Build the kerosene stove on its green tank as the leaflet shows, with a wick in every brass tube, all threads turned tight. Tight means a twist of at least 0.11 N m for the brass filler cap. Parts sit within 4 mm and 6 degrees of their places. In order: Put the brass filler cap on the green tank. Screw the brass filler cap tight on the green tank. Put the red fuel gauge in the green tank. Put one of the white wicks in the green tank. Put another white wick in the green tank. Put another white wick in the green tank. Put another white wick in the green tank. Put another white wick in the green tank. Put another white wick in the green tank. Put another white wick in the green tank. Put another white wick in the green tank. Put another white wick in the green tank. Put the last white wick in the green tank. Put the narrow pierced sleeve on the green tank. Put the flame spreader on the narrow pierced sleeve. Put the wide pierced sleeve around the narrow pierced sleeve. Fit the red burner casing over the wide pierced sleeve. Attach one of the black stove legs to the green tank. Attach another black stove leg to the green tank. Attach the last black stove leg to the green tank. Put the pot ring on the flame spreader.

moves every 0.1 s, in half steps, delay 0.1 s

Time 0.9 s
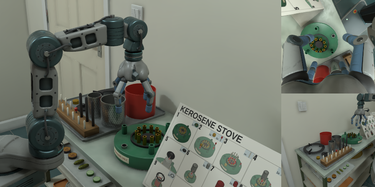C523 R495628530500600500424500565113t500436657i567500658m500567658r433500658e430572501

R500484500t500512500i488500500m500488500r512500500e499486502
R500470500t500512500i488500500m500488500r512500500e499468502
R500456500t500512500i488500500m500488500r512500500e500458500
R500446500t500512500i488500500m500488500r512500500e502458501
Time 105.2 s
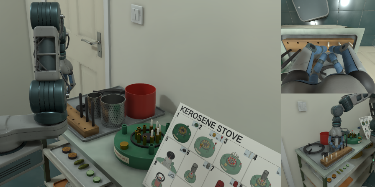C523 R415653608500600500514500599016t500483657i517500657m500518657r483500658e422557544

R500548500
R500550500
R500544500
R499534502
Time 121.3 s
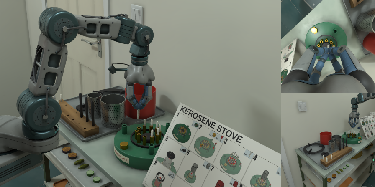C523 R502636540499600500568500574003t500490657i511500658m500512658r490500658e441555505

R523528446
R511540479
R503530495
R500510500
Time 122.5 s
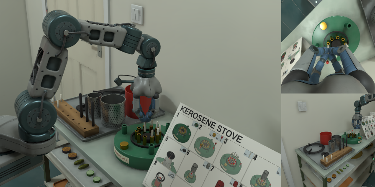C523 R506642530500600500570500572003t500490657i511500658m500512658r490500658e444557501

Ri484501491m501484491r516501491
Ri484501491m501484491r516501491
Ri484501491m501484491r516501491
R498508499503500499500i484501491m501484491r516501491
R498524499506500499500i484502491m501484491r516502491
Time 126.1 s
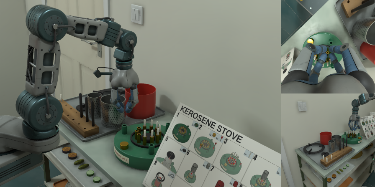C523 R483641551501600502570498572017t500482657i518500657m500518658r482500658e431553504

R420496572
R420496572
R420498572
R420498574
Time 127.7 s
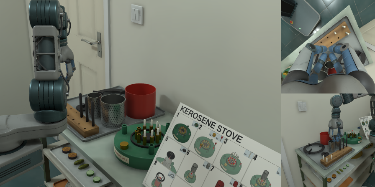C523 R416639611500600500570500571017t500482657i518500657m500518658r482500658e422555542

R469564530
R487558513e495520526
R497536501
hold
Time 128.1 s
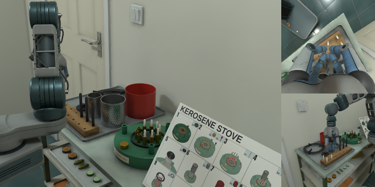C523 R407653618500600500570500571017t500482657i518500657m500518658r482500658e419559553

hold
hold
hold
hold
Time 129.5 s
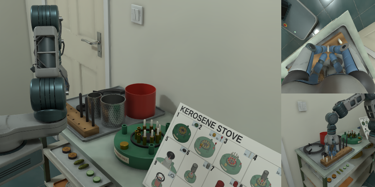C523 R407664618500600500570500571017t500482657i518500657m500518658r482500658e418562557

hold
hold
Rt500505500i495500500m500494500r505500500
hold
Rt500505500m500494500r505500500
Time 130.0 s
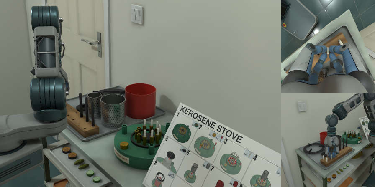C523 R407667619500600500570500571012t500485657i516500657m500515658r484500658e418562559

Rt500505500i495500500m500494500r505500500
Rt500505500i495500500m500494500r505500500
Rt500500499i495500500m500499499r503500500
Rt500503498i496500498m500494497r505500498
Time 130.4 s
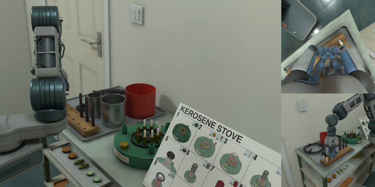C523 R407667618500600500570500571005t500488658i512500658m500512659r488500658e418562559

Rt500507496i491500494m500488493r510500494
Rt500511494i486500491m500483490r516500490
Rt500511494i485500491m500482490r516500490
hold
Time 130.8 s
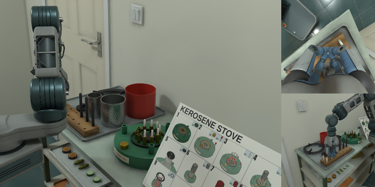C523 R407667618500600500570500571003t500489657i511500657m500511658r489500657e418562559

Rt500510495
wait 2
R500474500
R501446498
R508418496
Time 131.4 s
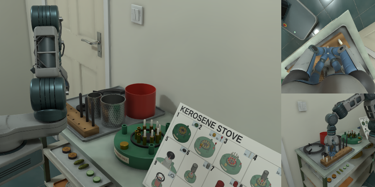C523 R407663619500600500570500571003t500489657i511500657m500510658r489500657e418562558

R517402492500498500500
R536404481498494499500
R558418466498490499500
R579444456499486502500
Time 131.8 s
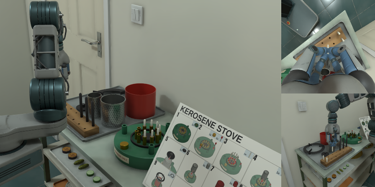C523 R413644615500600500568500574003t500489657i511500657m500510658r489500657e421557548

R593468449499482502500
R600486446498482499500
R598494445498482499500
R598496442498484499500
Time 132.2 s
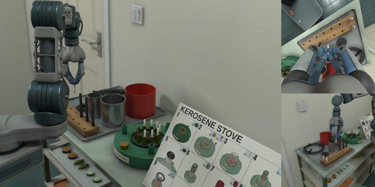C523 R433637604500600500558500582003t500489657i511500657m500510658r489500657e426554536

R599496440498484499500
R595496438500482500500
R592496436500482500500
R590496432498482499500
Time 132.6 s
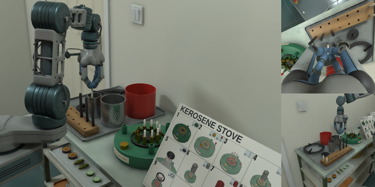C523 R454636592499600500547500588003t500489657i511500657m500510658r489500657e431554526

R587496430499484497500
R586496427501484498500
R584496423500482500500e518504462
R580496421498482499500e519506464
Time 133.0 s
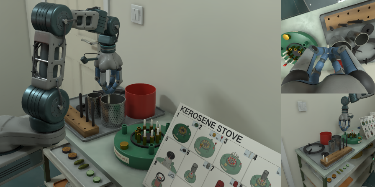C523 R472636576500600500535500594003t500489657i511500657m500510658r489500657e434553518

R579498420498482499500
R579498420500484500500
R579498420500484500500
R575504422499484497500
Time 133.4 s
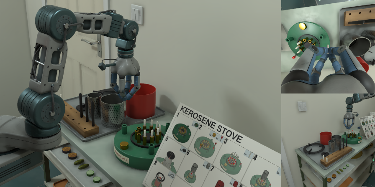C523 R492635557499600500521500598003t500489657i511500657m500510658r489500657e439555510

R564514432499484497500
R542530458
R517540482
R502528497
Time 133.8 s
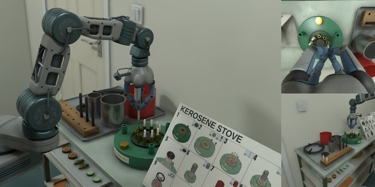C523 R501641547500600500514500599002t500489657i511500657m500510658r489500657e443556508

R499510502
hold
hold
hold
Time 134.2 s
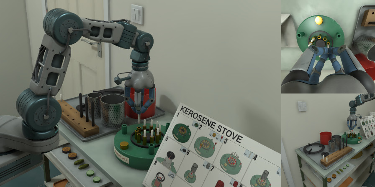C523 R501642547500600500515500599002t500489657i511500657m500510658r489500657e443557508

hold
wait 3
R500516500502500501500
R500532500
R501540498503500499500
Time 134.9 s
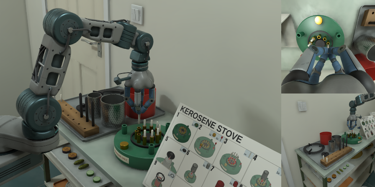C523 R501643547500600500514500599002t500489657i511500657m500510658r489500657e444557508

R498542499
R498542499
R500538500
R500524500
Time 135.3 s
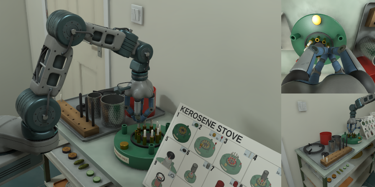C523 R501652547500600502514498599003t500489657i511500657m500510658r489500657e446558509

hold
hold
Rt500509495
Rt500507497i489500494m500487493r511500494
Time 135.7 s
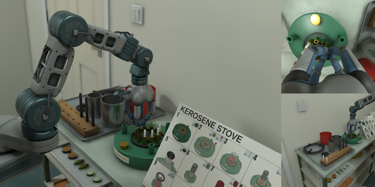C523 R501655547500600502514498599003t500489657i511500657m500510658r489500657e447558510

Rt500502499i496500498m500496498r504500498
Rt500499500i501500500m500501500r499500500
Rt500497500i503500500m500503500r497500500
Rt500495500i505500500m500505500r495500500
Rt500494500i506500500m500507499r494500499
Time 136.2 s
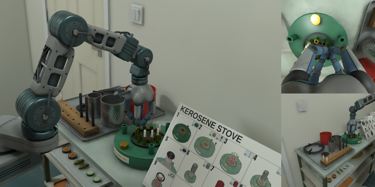C523 R501655547500600502514498599007t500487657i513500658m500513658r487500658e447558510

Rt500497500i504500500m500505499r496500500
Rm500502499
hold
hold
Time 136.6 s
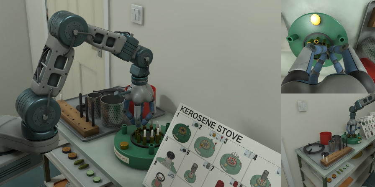C523 R501655547500600502514498599016t500483657i518500657m500518657r482500658e447558510

hold
hold
hold
R499474502
R493450507
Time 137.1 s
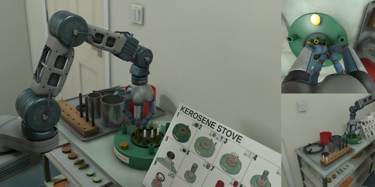C523 R501655547500600502514498599016t500483657i518500657m500518657r482500658e447558510

R468450531
R442466555
R425482570
R420490574
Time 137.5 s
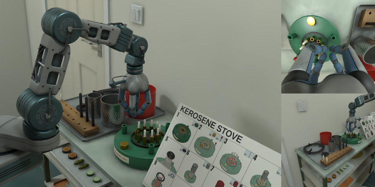C523 R493646555501600502515498599016t500483657i518500657m500518657r482500658e439555511

R419492576e480498520
R418492578
R419492576499500502500
R418494578
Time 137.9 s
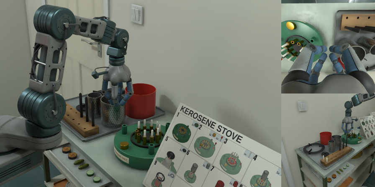C523 R475644571501600501515499599016t500483657i518500657m500518657r482500658e435554516

R418494578
R419494576
R421494577
R421494577
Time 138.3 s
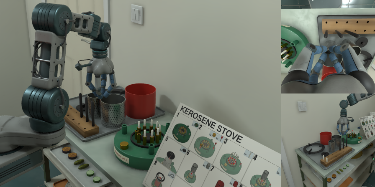C523 R460643586500600501515499599016t500483657i518500657m500518657r482500658e433554522

R419492576
R419492576
R419494576
R419494576
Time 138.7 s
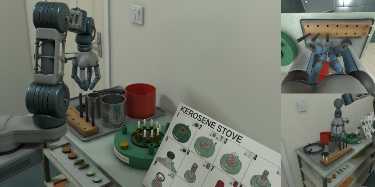C523 R440641604500600501515499599016t500483657i518500657m500518657r482500658e428555537

R419492576e481516566
R419494576
R420496574500498500500
R421504577
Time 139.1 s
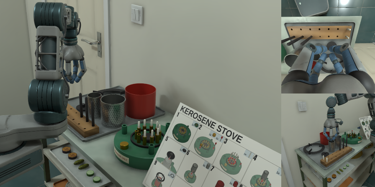C523 R423639620500600500514500599016t500483657i518500657m500518657r482500658e423559552

R429528568499500502500
R443552554
R468564531
R486558515
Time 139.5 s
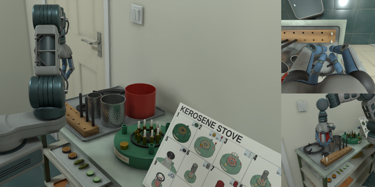C523 R409647634500600499514501599016t500483657i518500657m500518657r482500658e417564566

R496534502
R501512498
hold
hold
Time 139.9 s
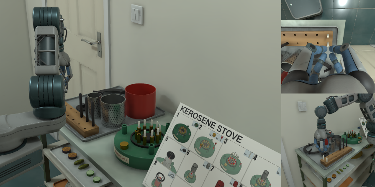C523 R408653635500600499514501599016t500483657i518500657m500518657r482500658e417565567

R500500500
hold
hold
R500516500
R500534500
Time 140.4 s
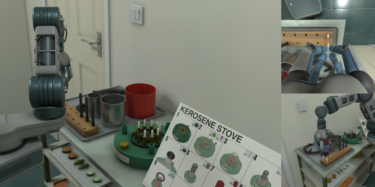C523 R408653635500600500514500599016t500483657i518500657m500518657r482500658e417565567

R502548501
R503550499501500498500
R501544498
R500534500
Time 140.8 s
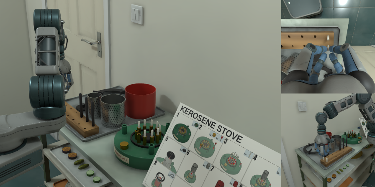C523 R408664635500600500514500599016t500483657i518500657m500518657r482500658e416568570

R501520498
hold
R500498500
hold
